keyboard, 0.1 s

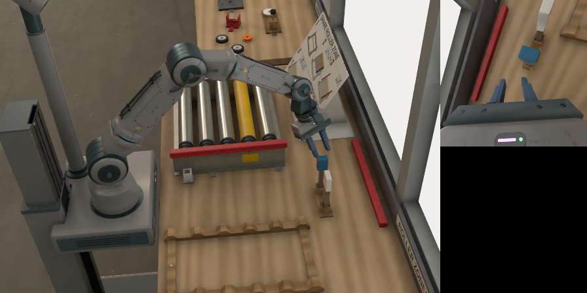R 229 1243 1380, 33 92 -23, -86 19 -48, 34. Base. Camera 1367, -4 66 75, 100 7 0

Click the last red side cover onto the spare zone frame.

> d26 f3 s7 i1 e6 l2
